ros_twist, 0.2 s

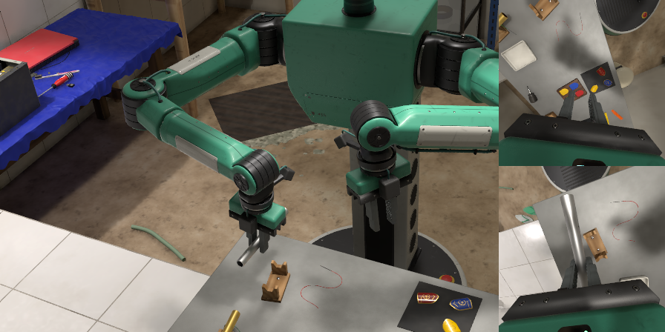R 585 -38 124, -6 -12 -99, 12 99 -12, 17. L 575 236 260, 2 8 -100, -79 61 4, 27. Camera 1620 599 1210, -69 -42 -59, -45 89 -11

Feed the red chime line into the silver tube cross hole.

right_twist: {linear: {x: -0.016, y: -0.070, z: 0.082}, angular: {x: 0.49, y: 0.29, z: -0.74}}
right_gripper: {position: 0.000}
left_twist: {linear: {x: -0.023, y: -0.044, z: -0.052}, angular: {x: 0.03, y: -0.03, z: 0.13}}
left_gripper: {position: 0.027}
